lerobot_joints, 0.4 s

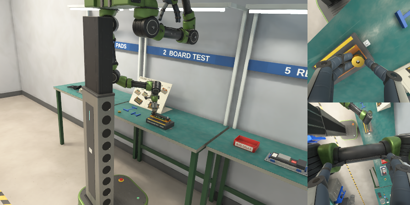R joints -2 77 129 -1 113 1, 266 -213 1620, 0 0 -100, 100 0 0, 126, tips 0 -75 146, 12 74 147, -12 74 147. L joints -38 -2 87 -39 -91 -81, 407 55 901, 0 -1 -100, 50 86 0, 28, tips 0 23 145, 12 -23 146, -12 -21 146. Torso joints 823. Base. Camera -720 -1320 1572, 60 73 -32, 79 -61 6
{"right_j1.pos": -1.9, "right_j2.pos": 77.5, "right_j3.pos": 129.4, "right_j4.pos": -1.3, "right_j5.pos": 113.1, "right_j6.pos": 1.0, "right_grip.pos": 100, "right_thumb_x.pos": 0.0, "right_thumb_y.pos": -74.9, "right_thumb_z.pos": 145.6, "right_index_x.pos": 11.5, "right_index_y.pos": 73.6, "right_index_z.pos": 146.7, "right_middle_x.pos": -11.5, "right_middle_y.pos": 73.6, "right_middle_z.pos": 146.7, "left_j1.pos": -38.0, "left_j2.pos": -1.5, "left_j3.pos": 87.0, "left_j4.pos": -39.5, "left_j5.pos": -91.2, "left_j6.pos": -80.8, "left_grip.pos": 22, "left_thumb_x.pos": 0.0, "left_thumb_y.pos": 22.7, "left_thumb_z.pos": 145.1, "left_index_x.pos": 11.5, "left_index_y.pos": -22.9, "left_index_z.pos": 146.3, "left_middle_x.pos": -11.5, "left_middle_y.pos": -21.1, "left_middle_z.pos": 146.2, "t1.pos": 823.3, "forward.pos": 0.0, "left.pos": 0.0, "turn_left.pos": 0.0}

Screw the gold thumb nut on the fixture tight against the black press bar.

{"right_j1.pos": -1.9, "right_j2.pos": 77.6, "right_j3.pos": 129.6, "right_j4.pos": -1.3, "right_j5.pos": 112.8, "right_j6.pos": 1.0, "right_grip.pos": 100, "right_thumb_x.pos": 0.0, "right_thumb_y.pos": -74.8, "right_thumb_z.pos": 145.6, "right_index_x.pos": 11.5, "right_index_y.pos": 73.6, "right_index_z.pos": 146.8, "right_middle_x.pos": -11.5, "right_middle_y.pos": 73.6, "right_middle_z.pos": 146.8, "left_j1.pos": -37.4, "left_j2.pos": 1.2, "left_j3.pos": 84.1, "left_j4.pos": -37.1, "left_j5.pos": -100.0, "left_j6.pos": -69.6, "left_grip.pos": 3, "left_thumb_x.pos": 0.0, "left_thumb_y.pos": 0.2, "left_thumb_z.pos": 135.3, "left_index_x.pos": 11.5, "left_index_y.pos": -4.2, "left_index_z.pos": 140.2, "left_middle_x.pos": -11.5, "left_middle_y.pos": -2.4, "left_middle_z.pos": 140.1, "t1.pos": 823.3, "forward.pos": -0.2, "left.pos": 0.1, "turn_left.pos": 0.0}
